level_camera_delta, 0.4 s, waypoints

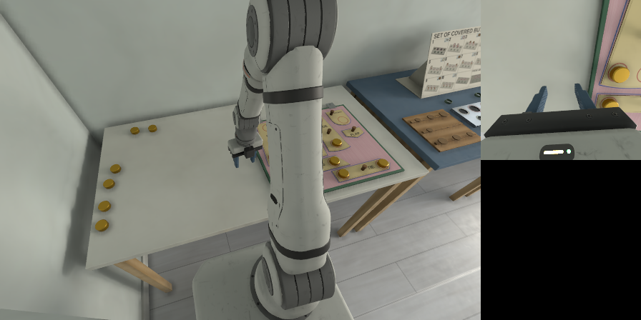R 16 650 509, -1 100 3, 92 0 39, 54. Base. Camera 718, 0 78 62, 100 0 0

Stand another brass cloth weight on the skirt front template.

R356500432502452503500 B500500500
